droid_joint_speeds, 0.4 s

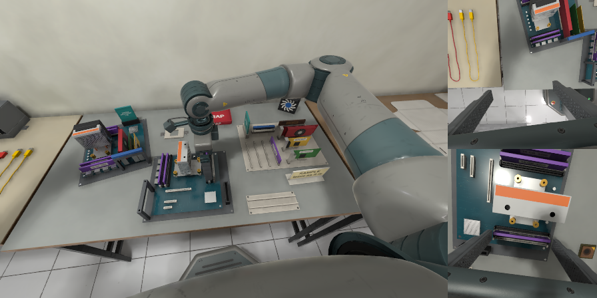R joints 86 20 -92 117 -95 90 12, 477 -26 59, 0 -3 -100, 100 -9 0, 128. L joints -2 116 14 114 -62 89 -151, 426 492 306, 0 0 -100, 3 -100 0, 128. Torso joints 625. Base. Head -12 52. Camera 128 -13 564, 60 -13 -79, -20 -98 0

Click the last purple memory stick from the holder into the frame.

[0.00, 0.52, 0.03, 0.22, -0.01, -0.01, -0.31, 0.00, -0.01, -0.02, -0.02, 0.03, -0.03, -0.02, 0.02, 0.00, 0.019, 0.000, 0.000, 0.000, 0.00, 0.00]
